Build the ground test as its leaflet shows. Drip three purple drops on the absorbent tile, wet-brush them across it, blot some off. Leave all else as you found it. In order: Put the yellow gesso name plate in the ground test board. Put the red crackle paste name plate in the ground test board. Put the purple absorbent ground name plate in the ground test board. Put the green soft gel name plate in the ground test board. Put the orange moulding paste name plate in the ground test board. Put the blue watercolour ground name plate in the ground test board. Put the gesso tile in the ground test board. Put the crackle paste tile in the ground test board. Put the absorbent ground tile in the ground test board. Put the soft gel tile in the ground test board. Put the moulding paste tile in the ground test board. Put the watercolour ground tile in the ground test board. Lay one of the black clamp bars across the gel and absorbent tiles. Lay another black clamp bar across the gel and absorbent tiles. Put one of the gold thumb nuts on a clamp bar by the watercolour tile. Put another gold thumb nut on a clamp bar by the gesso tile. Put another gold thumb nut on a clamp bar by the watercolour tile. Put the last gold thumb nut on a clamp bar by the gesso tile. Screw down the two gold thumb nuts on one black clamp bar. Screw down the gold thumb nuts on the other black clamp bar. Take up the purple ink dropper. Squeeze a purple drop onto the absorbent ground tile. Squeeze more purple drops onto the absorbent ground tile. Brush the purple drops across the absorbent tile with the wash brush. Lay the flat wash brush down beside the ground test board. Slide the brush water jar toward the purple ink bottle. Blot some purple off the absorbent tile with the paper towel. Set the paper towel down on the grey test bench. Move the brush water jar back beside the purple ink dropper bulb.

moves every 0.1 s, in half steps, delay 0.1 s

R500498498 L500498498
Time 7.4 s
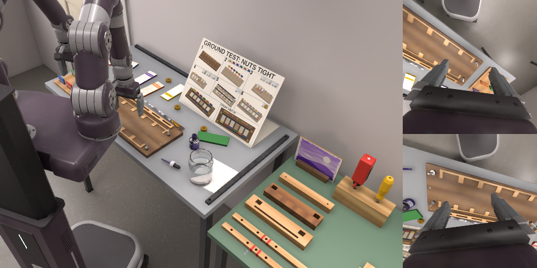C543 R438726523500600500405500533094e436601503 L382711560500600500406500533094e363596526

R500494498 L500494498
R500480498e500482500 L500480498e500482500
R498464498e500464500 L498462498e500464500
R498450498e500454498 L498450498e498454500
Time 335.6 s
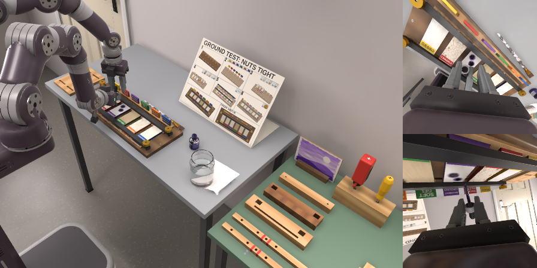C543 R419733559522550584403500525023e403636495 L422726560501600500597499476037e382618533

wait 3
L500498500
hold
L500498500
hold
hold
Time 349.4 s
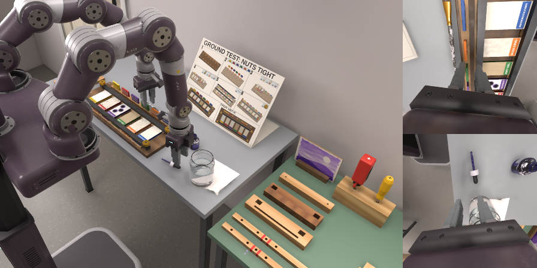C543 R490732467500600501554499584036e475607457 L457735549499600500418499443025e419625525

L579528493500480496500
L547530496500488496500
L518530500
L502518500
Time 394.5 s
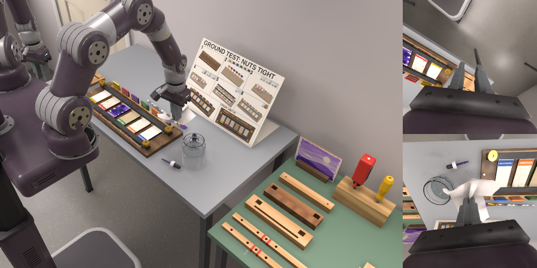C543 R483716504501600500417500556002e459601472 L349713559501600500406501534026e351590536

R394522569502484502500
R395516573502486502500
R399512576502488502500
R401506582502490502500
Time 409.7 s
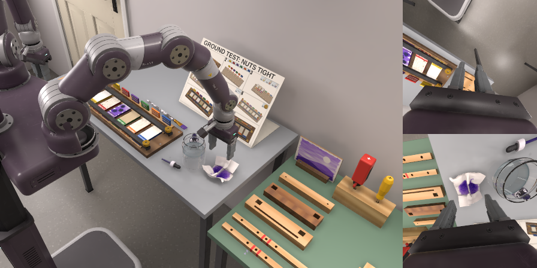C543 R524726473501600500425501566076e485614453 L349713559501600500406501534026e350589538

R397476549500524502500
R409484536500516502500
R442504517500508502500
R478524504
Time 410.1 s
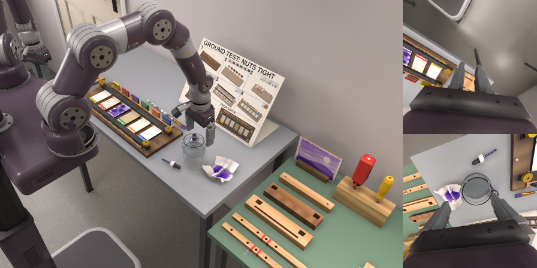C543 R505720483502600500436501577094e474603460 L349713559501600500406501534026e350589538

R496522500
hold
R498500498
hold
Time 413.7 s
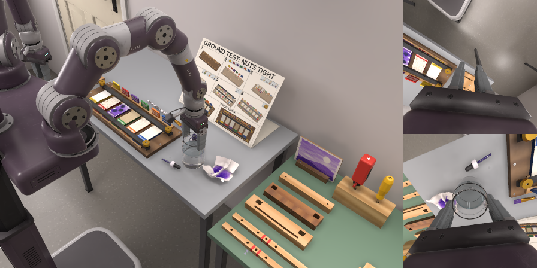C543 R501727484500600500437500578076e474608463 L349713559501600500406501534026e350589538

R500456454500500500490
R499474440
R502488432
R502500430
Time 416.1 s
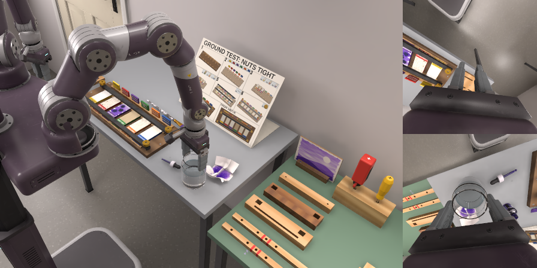C543 R502730462500600500437500578076e480607450 L349713559501600500406501534026e350589538

hold
R498498500500500500518 L498498498500500500540
L498498498500500500540
L500500498500500500540
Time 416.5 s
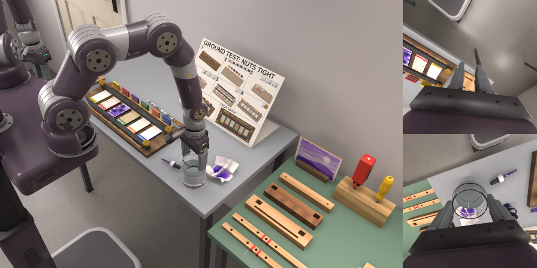C543 R502730462500600500437500578090e480607450 L349713559501600500406501534040e350589538

L500500498500500500528
R500500498
hold
hold
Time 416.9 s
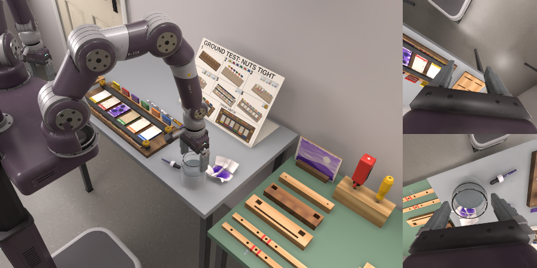C543 R502730462500600500437500578094e480607450 L349713559501600500406501534086e350590538

hold
R498490498
R498466498
R494440497
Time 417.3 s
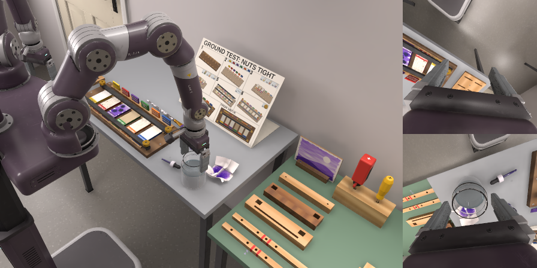C543 R502729462500600500437500578094e479606450 L349713559501600500406501534094e350589538

R484416495
R476410494
R474426494
R480452494
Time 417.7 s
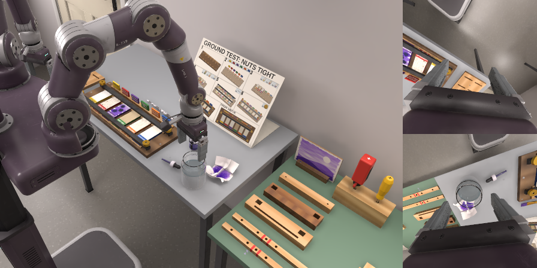C543 R499713461501600500437500578094e472593447 L349713559501600500406501534094e350589538

R490478497 L500498500
hold
hold
hold
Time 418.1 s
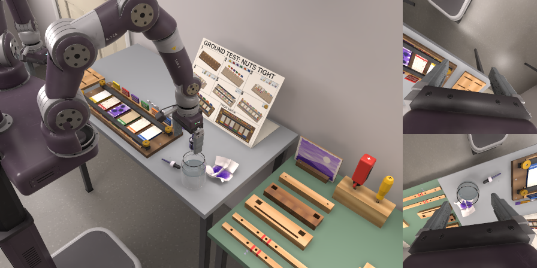C543 R497707461500600500437500578094e468588445 L349713559501600500406501534094e350590538

hold
hold
hold
hold
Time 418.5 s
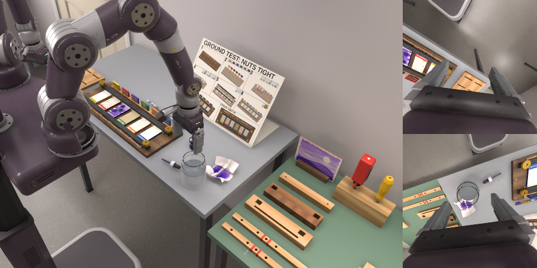C543 R497707461500600500437500578094e468588445 L349713559501600500406501534094e350590538

hold
hold
hold
hold
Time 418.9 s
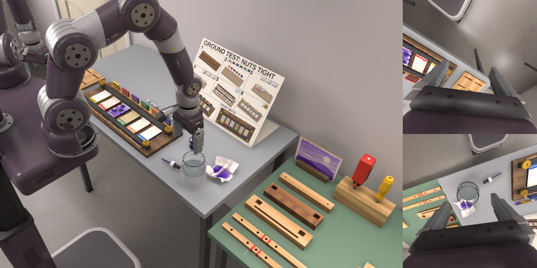C543 R497707461500600500437500578094e468588445 L349713559501600500406501534094e350590538

hold
hold
hold
hold
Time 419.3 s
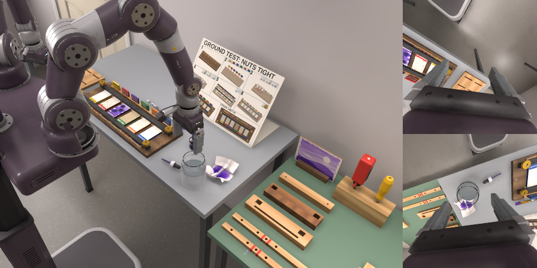C543 R497707461500600500437500578094e468588445 L349713559501600500406501534094e350590538

hold
hold
hold
hold
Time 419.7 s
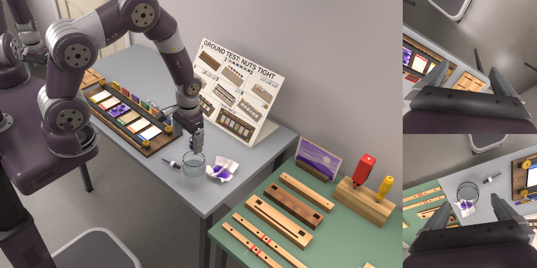C543 R497707461500600500437500578094e468588445 L349713559501600500406501534094e350590538

done
